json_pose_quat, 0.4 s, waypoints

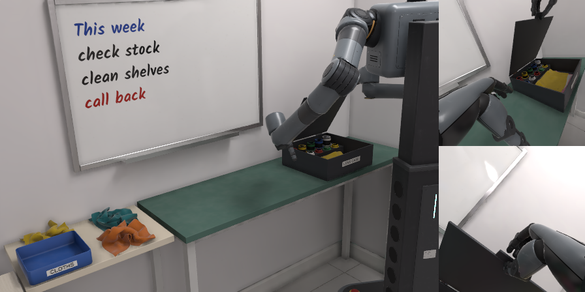R 430 158 362, 56 29 -77, 69 36 63, 19, tips 17 29 124, 25 65 125, 6 65 125, -14 65 121. L 210 399 165, 13 -38 -92, -99 1 -15, 96, tips 17 13 122, 29 -106 123, 6 -107 125, -18 -107 121. Base. Camera -1426 887 740, 95 -12 -30, -14 -99 -5
{"right": {"position": [0.430, 0.158, 0.362], "rotation": [0.175, 0.488, 0.806, 0.287], "gripper": 0.019, "thumb": [0.017, 0.029, 0.124], "index": [0.025, 0.065, 0.125], "middle": [0.006, 0.065, 0.125], "ring": [-0.014, 0.065, 0.121]}, "left": {"position": [0.210, 0.399, 0.165], "rotation": [0.084, 0.679, -0.705, 0.186], "gripper": 0.096, "thumb": [0.017, 0.013, 0.122], "index": [0.029, -0.106, 0.123], "middle": [0.006, -0.107, 0.125], "ring": [-0.018, -0.107, 0.121]}, "base": [0.000, 0.000, 0.000]}

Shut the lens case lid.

{"right": {"position": [0.429, 0.158, 0.359], "rotation": [0.175, 0.487, 0.806, 0.288], "gripper": 0.020, "index": [0.026, 0.065, 0.125]}, "left": {"middle": [0.006, -0.108, 0.125]}}
